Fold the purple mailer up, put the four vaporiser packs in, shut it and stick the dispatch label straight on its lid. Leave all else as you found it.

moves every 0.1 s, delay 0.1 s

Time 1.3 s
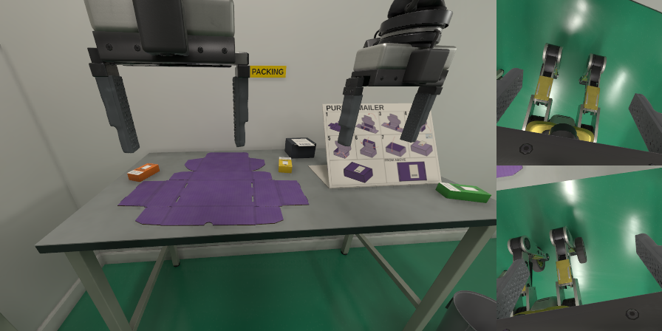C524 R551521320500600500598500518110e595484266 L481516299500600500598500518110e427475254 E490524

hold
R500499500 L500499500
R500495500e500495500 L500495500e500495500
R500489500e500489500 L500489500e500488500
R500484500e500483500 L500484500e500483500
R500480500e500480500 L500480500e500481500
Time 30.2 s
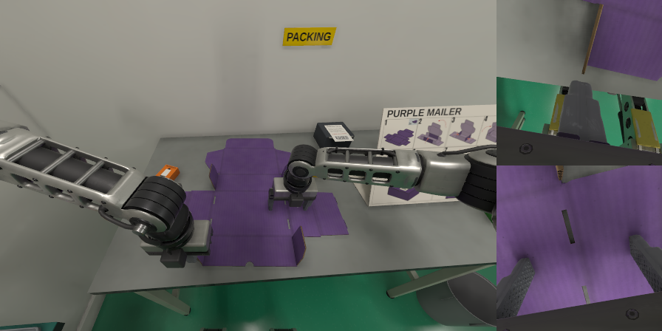C545 R530625327500600507600500500099e592551292 L468608284500600500600500500000e400529293 E500545

L500500510
L500494511
L500491515
L500491519
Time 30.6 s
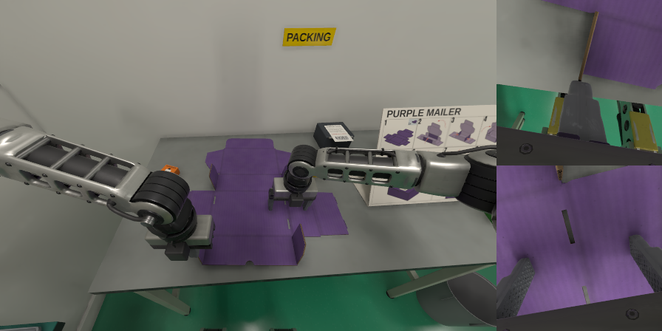C545 R530625327500600507600500499099e592551293 L468608288500600500600500500000e400528293 E500545

L500492524
L500493528
L500496532
R500509499500500500500 L500501534
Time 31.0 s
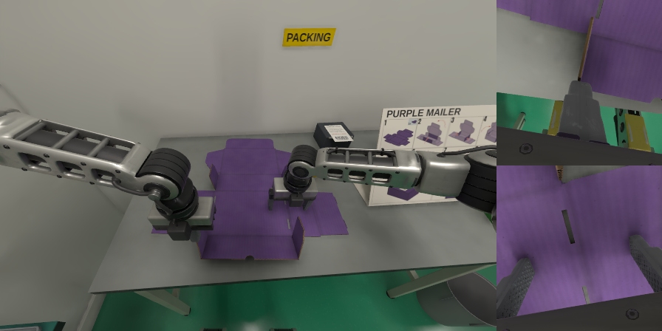C545 R530625327500600507600500499099e592551293 L468603296500600499600500499000e399525293 E500545

R500508499502500500500 L499506533
R500508499505500500500 L499510530
R500508499507500500500 L499511525
R500508499507500500500 L499512521
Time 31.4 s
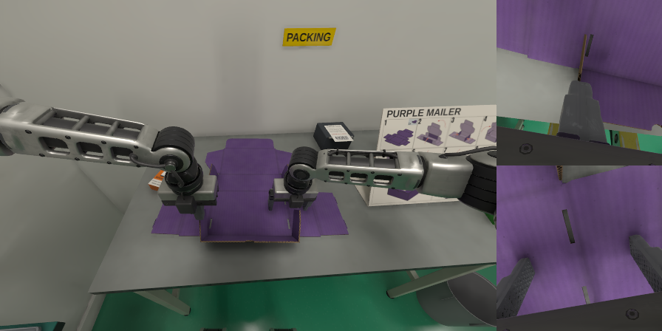C545 R530625327500599512600500499099e593551292 L468603309500600500600500500000e401525294 E500545

R500508499507500500500 L499513518
R500508499508500500500 L499513514e506503504
R500508498508500500500 L499511510
R500508498508500500500 L498509507
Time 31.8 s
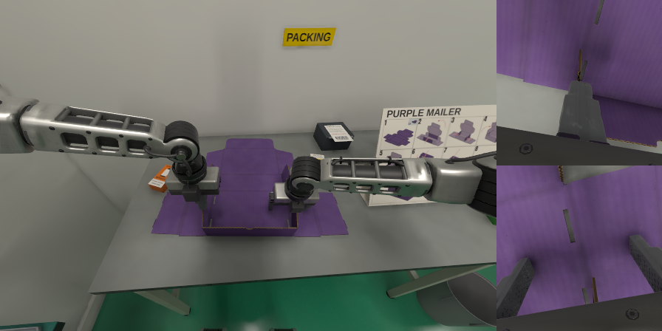C545 R530624327500597524600500499099e595552290 L468606317501600501600499500000e403527295 E500545

R500508498509500500500 L498507504
R500507498509500500500e502505497 L499504503
R500508498505500500500e500503499 L500494514
L500485528
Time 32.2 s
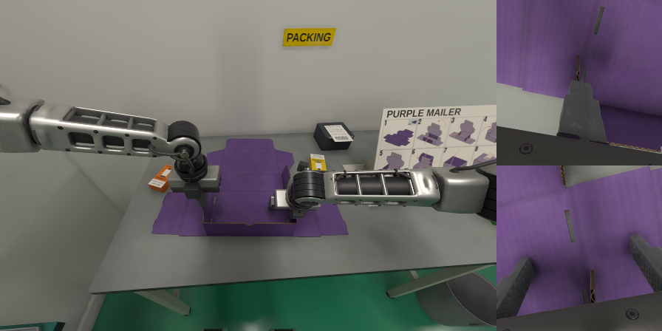C545 R530624327500592538600500499099e597553289 L468607319500600500600500500000e404527296 E500545

L500487541
L500495547
L500500550
L501500550
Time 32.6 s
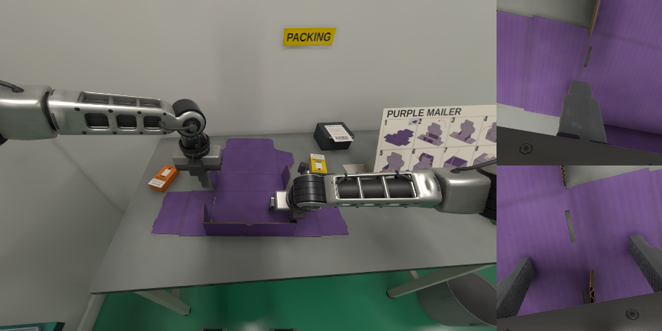C545 R530624327500592540600500499099e597552289 L468602335500600500600500500000e409527298 E500545

L501501548
L500502546
L500504539
L500507529
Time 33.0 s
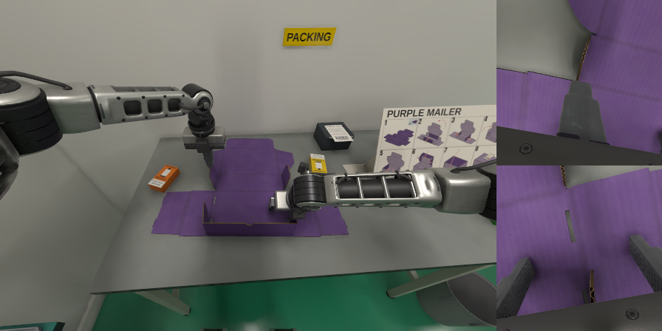C545 R530624327500592540600500499099e597552289 L468603356500600499600500500000e421531303 E500545

L500512516
L500515505
L499511500
hold
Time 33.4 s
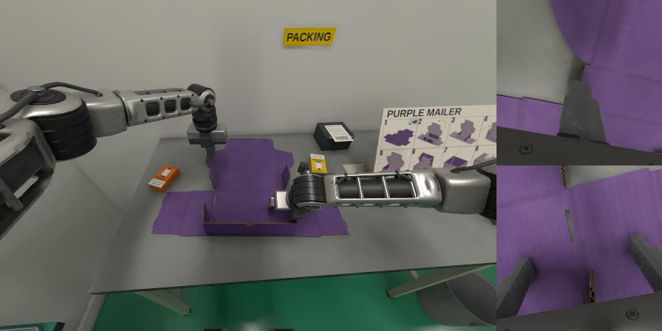C545 R530624327500592540600500499099e597552289 L468607363500600500600500500000e429535305 E500545

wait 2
L500501501
hold
L500502499
R500508498500500500500 L501504495
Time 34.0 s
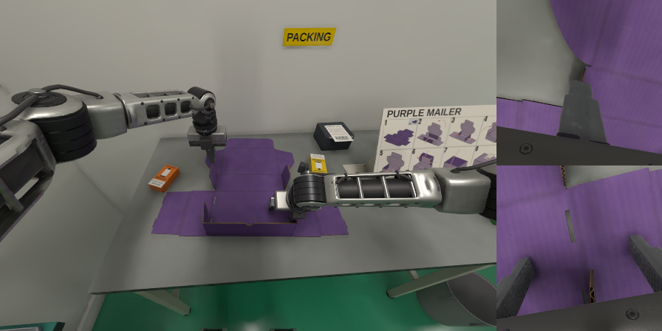C545 R530624327500592540600500499099e597552289 L468608363500600500600500500000e429535305 E500545

L500503492
L500499490
L500496487
L500494483
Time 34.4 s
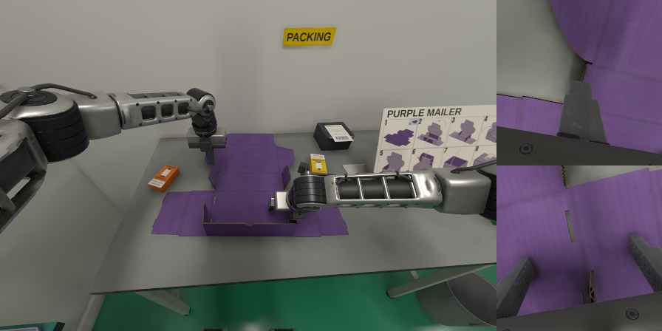C545 R530624326500592540600500499099e597553288 L468607361500600501600500500000e426534304 E500545

L500494479e486489497
L500496474
L500499470
L500503467
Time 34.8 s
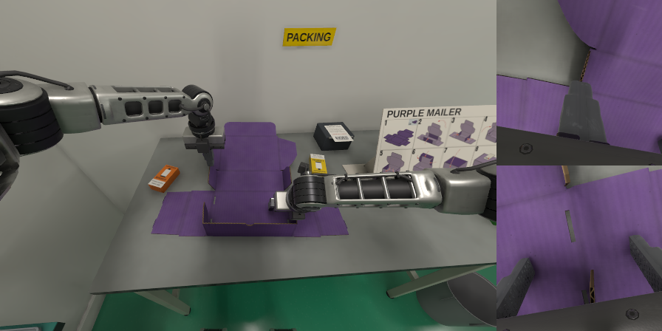C545 R530624327500592540600500499099e597553288 L468603354501600502600499500000e419529303 E500545

R500508498500500500481 L499507467
L499511468
R500509498499500500473 L499513472
L499513476
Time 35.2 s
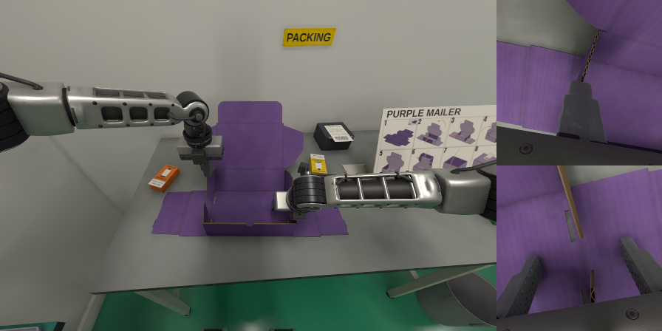C545 R530624327500591540600500500081e597553289 L468603341500600501600500500000e411527300 E500545

R501509498500501500479 L499512480
L500513483
R502509498500500500488 L500512486
L500510487
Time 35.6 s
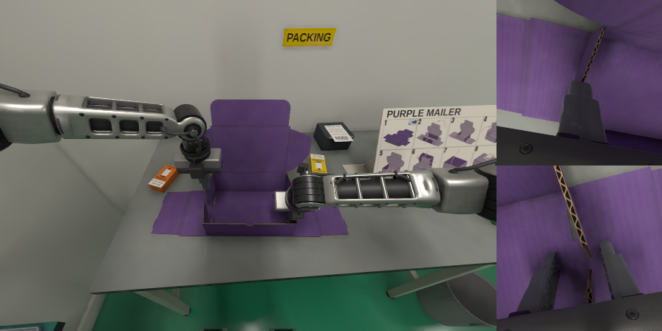C545 R530624327500592540600500499042e596553289 L468606332501600501600499500000e408528298 E500545

R501509499500500500469 L500507490
L500504495
R502509498
hold
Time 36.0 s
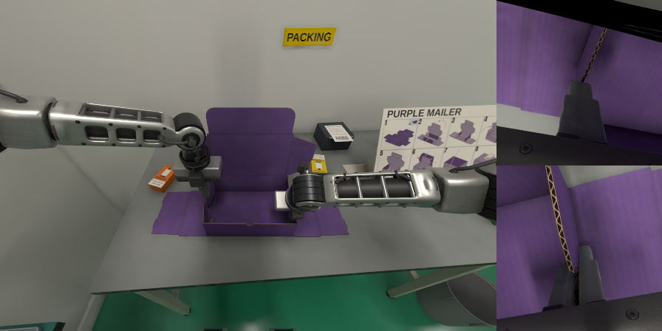C545 R530624327500592539600500499003e597553289 L468608328500600501600500500000e407528297 E500545

L492497499
L479489496
L466486496e472488481
L458492496
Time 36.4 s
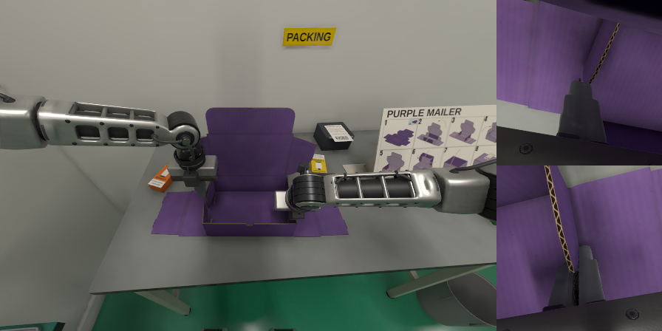C545 R530624326500592540600500499003e597553288 L464605327500600500600500500000e403527295 E500545

L454498497
L452500497
L453502497
L453506497
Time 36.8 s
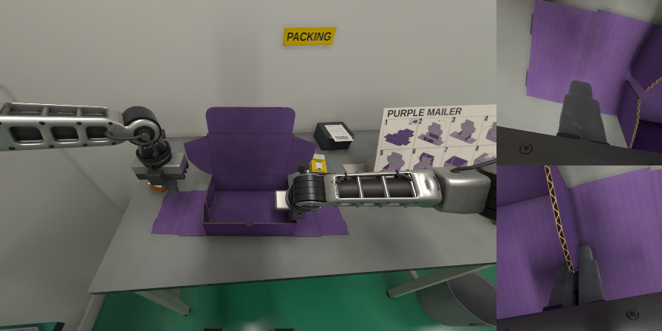C545 R530624326500592540600500499003e597552289 L444603325501600500600499500000e389525283 E500545

L459514498
L470525499e491506488
L482530500
L490529501500500501500
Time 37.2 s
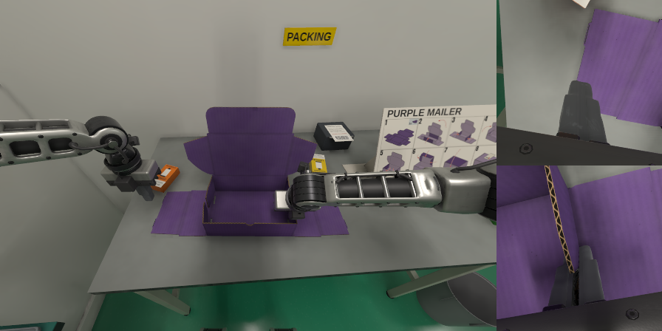C545 R530624327500592540600500499003e597552289 L427609324501600500600499499000e382528274 E500545

L495521500
L499510501
L500502501
hold
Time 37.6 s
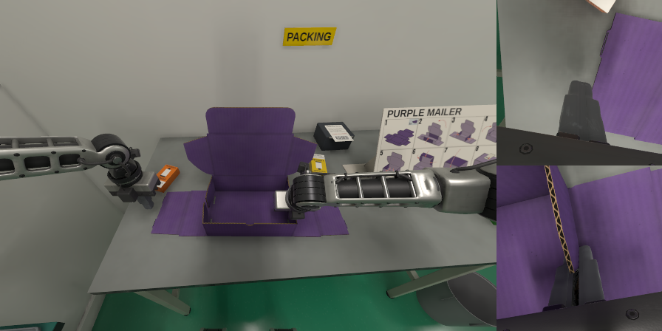C545 R530624326500592540600500499003e597552289 L424618324500600500600500499000e382531275 E500545

hold
L501509501
L501518501
L502519500
L503515500
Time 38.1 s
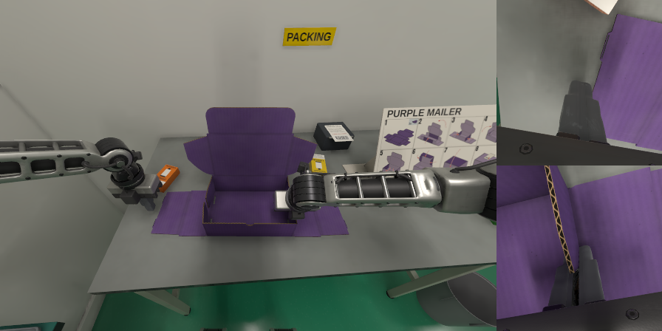C545 R530624326500592540600500499003e597552289 L424621324500600500600500500000e383532276 E500545

L507509500
L510503500500500499500
L510495500500500492500
L507488501500500484500
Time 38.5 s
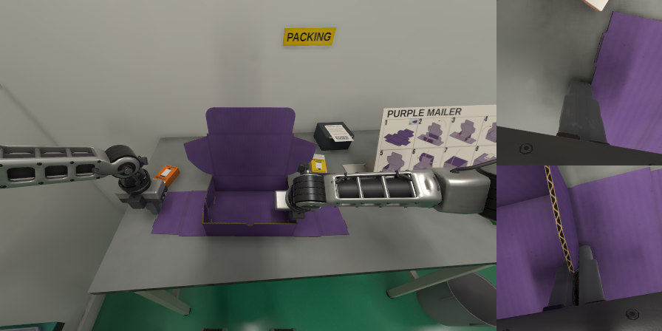C545 R530624327500592540600500499003e597552289 L426625324500600500600500500000e384534278 E500545

L510483501500501481500
L514480501500501480500
L521478500500500480500
L529478500500500481500
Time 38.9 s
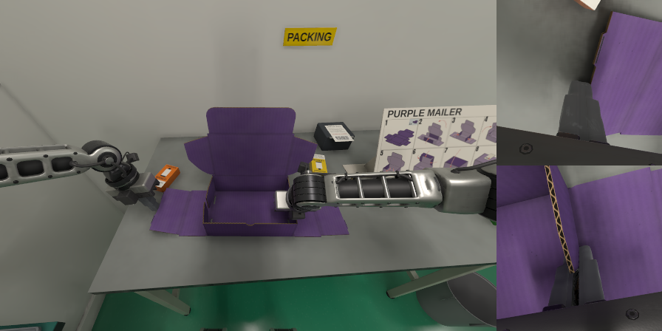C545 R530624327500592540600500499003e597552288 L428619324523597500597477500000e379534270 E500545

L541484500500501485500e503500505
L543496500500500492500
L525513501500500500500
L509528500500500505500
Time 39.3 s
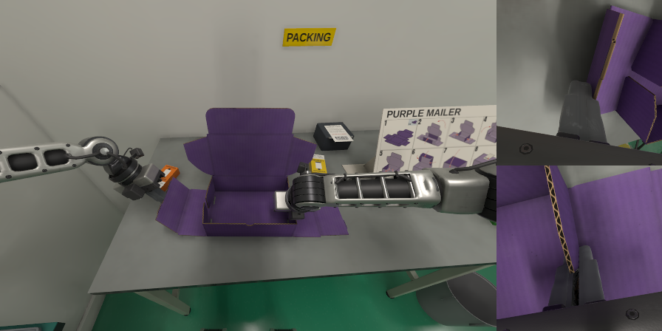C545 R530624326500592540600500499003e596553289 L441613324542591500591458500000e379534271 E500545

R500501501500500500500 L500501501500500500510
L500501501500500500505
hold
R500501500
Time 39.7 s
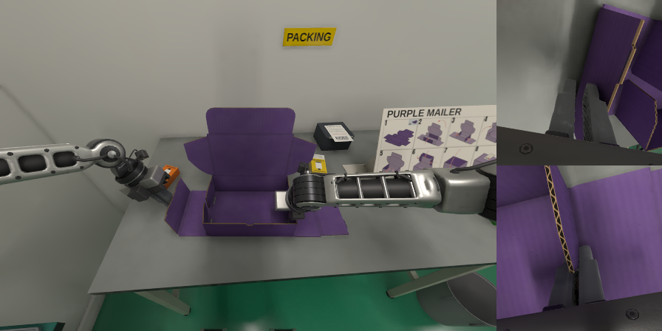C545 R530624326500592540600500500003e597553288 L442614324540592500592460500008e380535272 E500545

hold
L501501500
R500504500 L504499500500500499500
R500508499 L508497500500500497500
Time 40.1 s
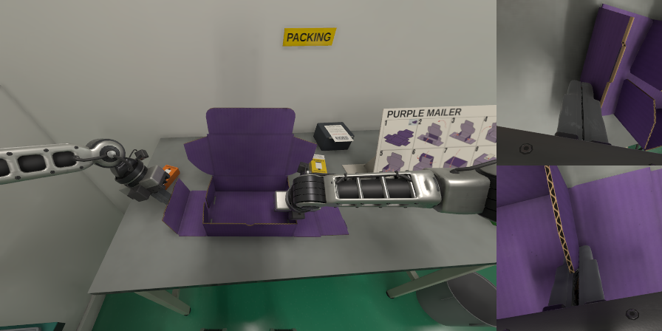C545 R530624326500592540600500500003e597553288 L443614324541591500591459500000e380535272 E500545

R500509499 L508500500500501496500
L504507500500501496500
L502511500500500498500
L500511500500500501500
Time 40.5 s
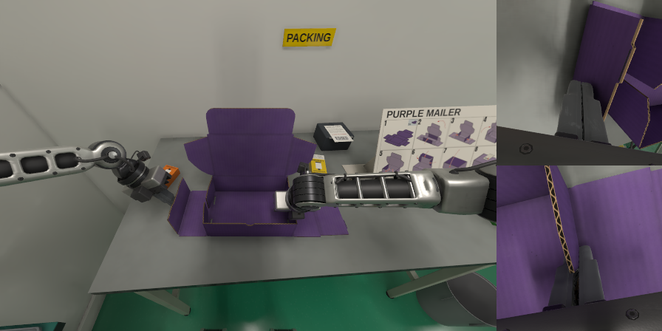C545 R530624327500592540600500500003e597553288 L445615324545589500589455499000e380536272 E500545

L500509500
hold
hold
hold
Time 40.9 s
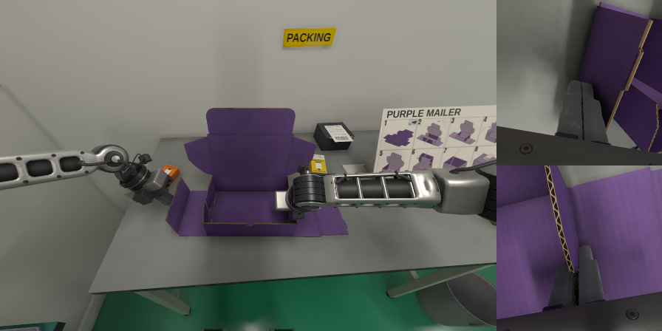C545 R530624327500592540600500500003e597553289 L445617324544590500590456499000e381537272 E500545

L499509501500500504500
L498516501500500508500
L501519501499500510500
L504515501500500510500
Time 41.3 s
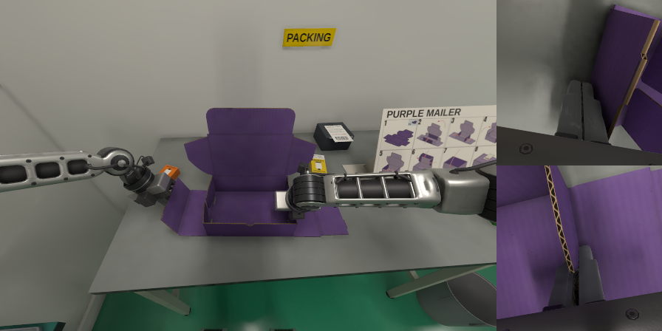C545 R530624327500592540600500500003e597553288 L444622324537593500593463499000e382537274 E500545

L507496500500500503500
L510476500500500495500
L515468500500500492500
L518472501500500491500
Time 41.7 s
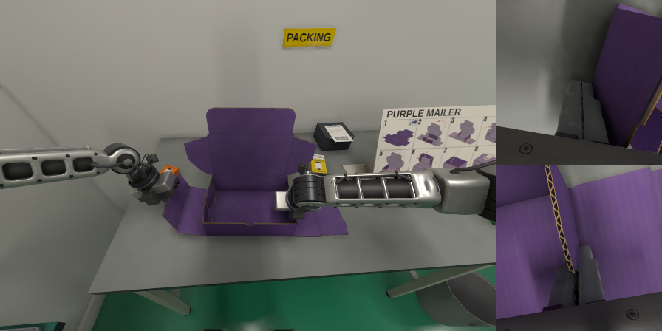C545 R530624327500592540600501500003e597553288 L447618324536593500593464499000e383536276 E500545

L503493501500500493500e496500494
R500510499 L483518501500500496500e495505492
L481531501
L492530501
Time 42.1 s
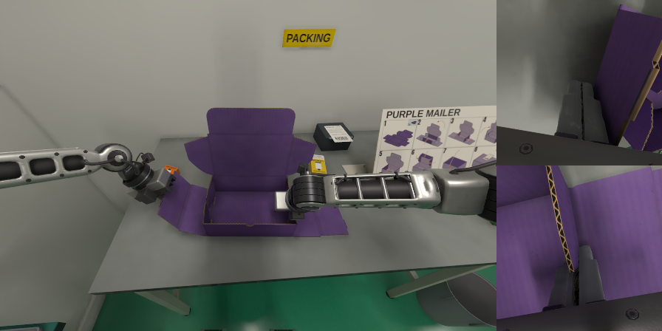C545 R530624327500592540600500500003e597553288 L445618324544590500590456500000e381536274 E500545

L506510501500500498500
L514488501500500496500
L520473501500500496500
L526467500499500496500
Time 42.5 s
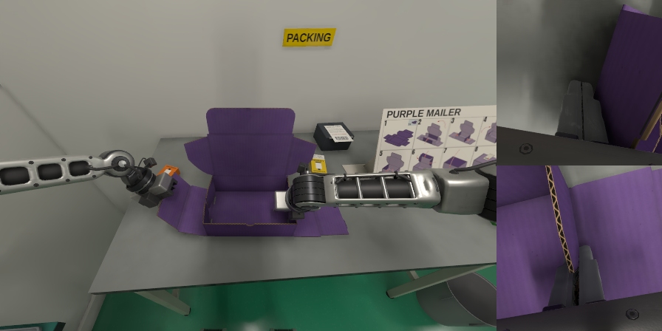C545 R530624327500592540600500500003e597553289 L449619324547588500588453499000e382539274 E500545

L535470501500500497500
L540477501500500499522e512491517
L532482501e512492516
L520487501500500500531e507492510
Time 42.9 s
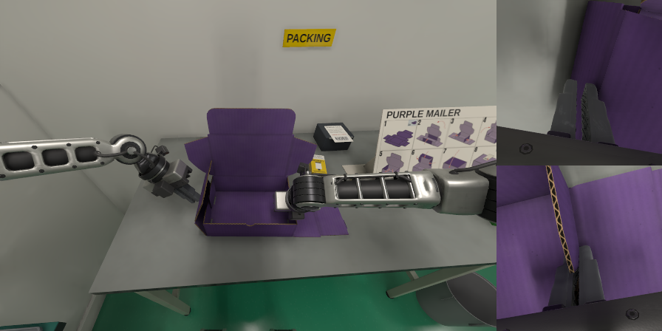C545 R530625327499592540600501500003e597553288 L463608324550587500587450499020e384536278 E500545

L514495500500500501500
L515503500499500504518
L515509500499501509500
L513514501500500514510
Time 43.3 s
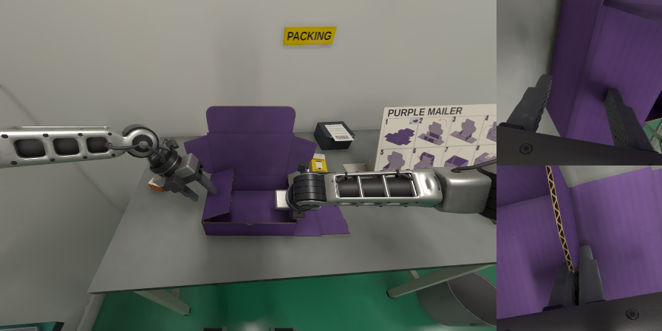C545 R530623327500592540600500500003e597552289 L470605324546589500589454500056e389532283 E500545

L510518502504500516500
L507520503508499516494
L503519503511499516500
L499516503513498515480
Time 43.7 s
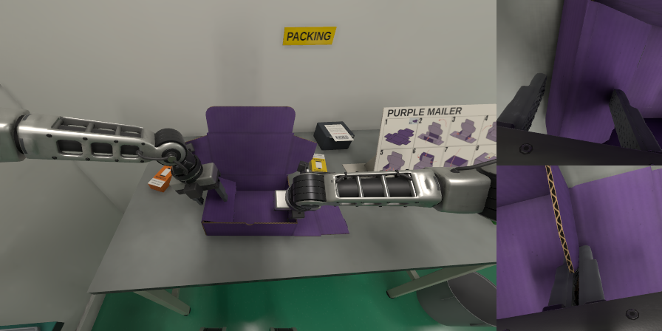C545 R530623327500592540600500500003e597552289 L474612324524597508597476498059e399529292 E500545

L496515503513497514500
L494513503514497513480
L494508504516498510500
L496503504516498506482
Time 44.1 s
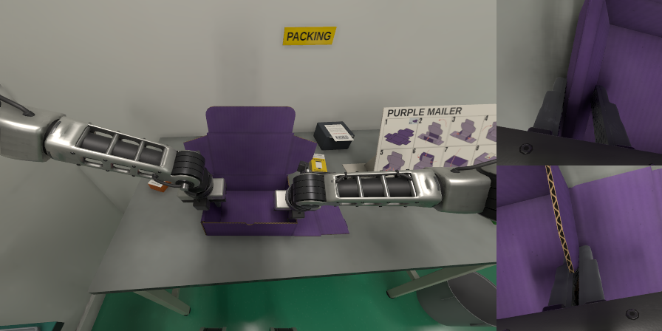C545 R530623327500592540600500500003e597552289 L472617325504596529600496498027e407528298 E500545

L494500504510499503500
L494499504
hold
L495500503
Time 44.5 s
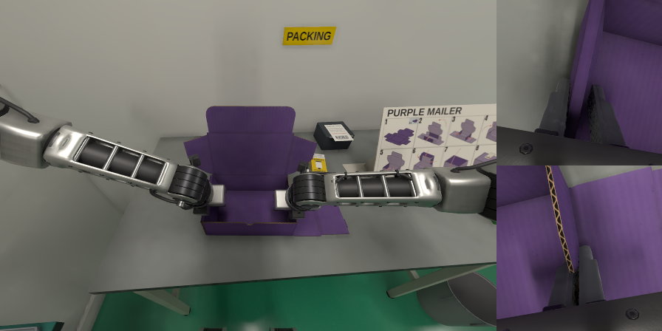C545 R529623327500592540600500499003e597552289 L471616326502591541600498499019e408529298 E500545

hold
hold
hold
L497500503
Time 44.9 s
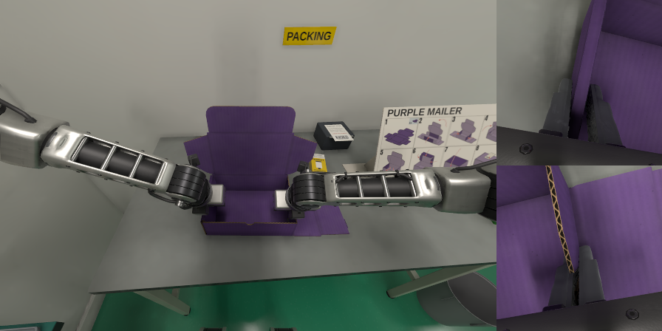C545 R530623327500592540600500499003e597552289 L471616326502591541600498499016e407529298 E500545

L497499503500499502500
hold
L497499503
hold
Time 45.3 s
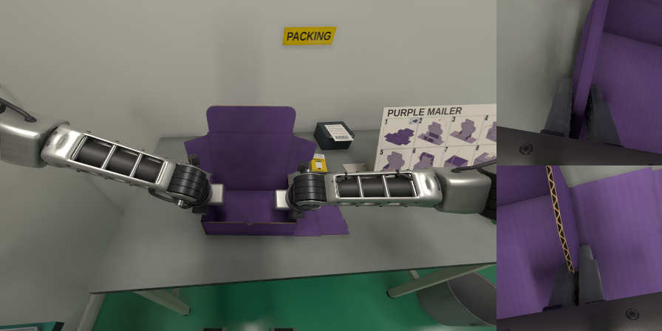C545 R530623327500592540600501500003e597552289 L470616326502591540600498499014e407529298 E500545

hold
hold
L498498502
L498496502
L498497502500500501492
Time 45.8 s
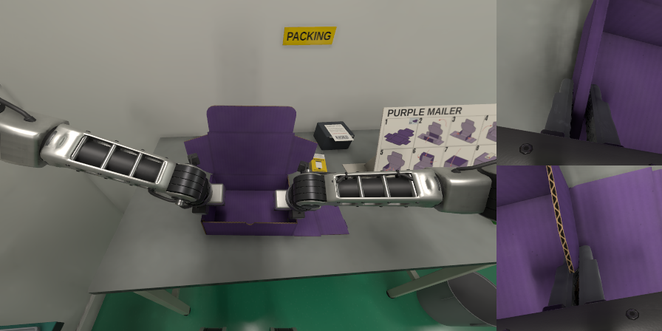C545 R529623327499592540600501500003e597552288 L470615326501591540600499499014e407529298 E500545

hold
L499499502500500500497
hold
hold
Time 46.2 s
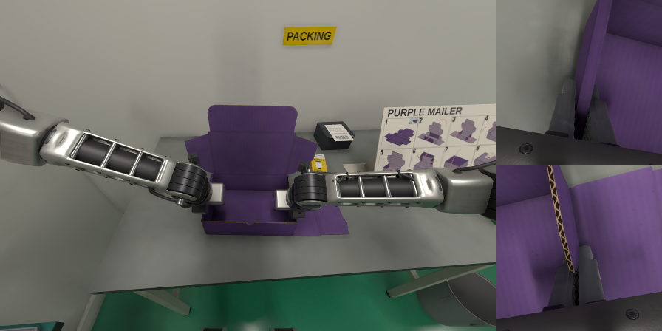C545 R530623327499592540600501500003e597552288 L470615326500591540600500499009e408528298 E500545

hold
hold
L499508502
L499516502
L500519502500500500500
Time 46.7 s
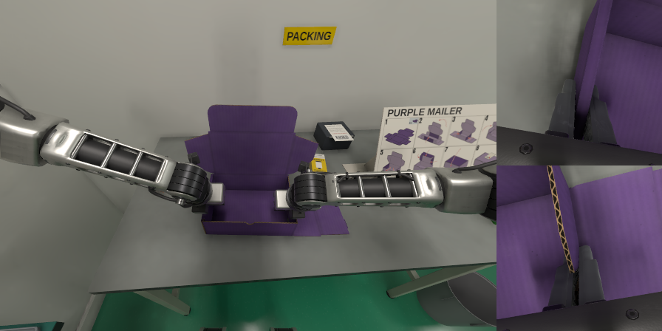C545 R530623327500592540600500499003e597553289 L470616326500591541600500499010e408529298 E500545

L500521500
L500520499
L500519497
L500517497
